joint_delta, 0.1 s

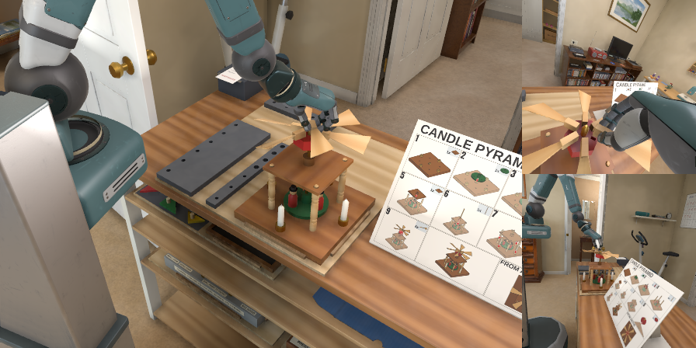R joints 46 23 136 -22 26, 409 -317 283, 29 8 -95, 40 -92 4, 7, tips 15 37 124, 24 58 126, 7 59 125. Torso joints 810. Base. Camera -418 -545 843, 72 30 -63, 38 -92 -1

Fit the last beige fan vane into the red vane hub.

R502510500488498493t502512497i498494498m499495498 B500500500
